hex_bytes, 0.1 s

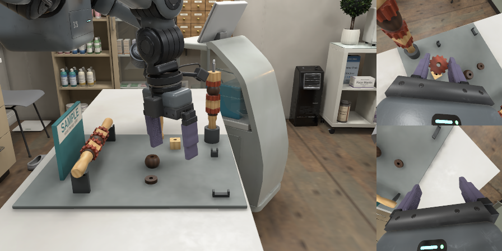R -32 291 635, 9 100 0, 72 -7 -69, 94. L -23 323 1000, 61 70 -38, -53 0 -85, 46. Camera 476, 0 36 93, 100 0 0

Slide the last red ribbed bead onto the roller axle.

8018008008008008000008F479B7867928038649F1
